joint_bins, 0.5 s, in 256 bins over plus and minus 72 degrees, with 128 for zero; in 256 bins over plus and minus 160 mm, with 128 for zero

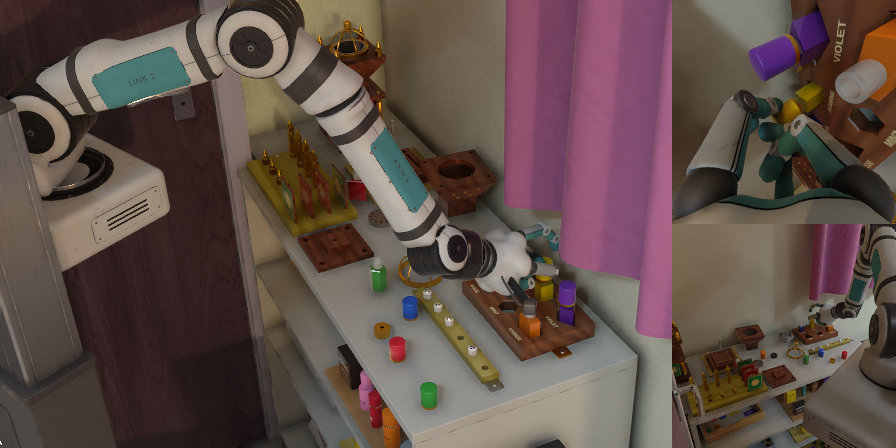R joints 57 63 89 -66 -42 -77, 571 -507 85, 83 -16 -54, 2 97 -26, 20, tips 0 -15 145, -22 7 87, -9 -14 111, -12 18 149, -39 -13 146. Torso joints 766. Base. Camera -594 -1286 1115, 57 61 -55, 69 -72 -8

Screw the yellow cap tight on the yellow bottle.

112 122 144 214 137 87 8 128 128 128 128 128 128 128 128 128 128 128 128 128 128 128 128 128 128 128
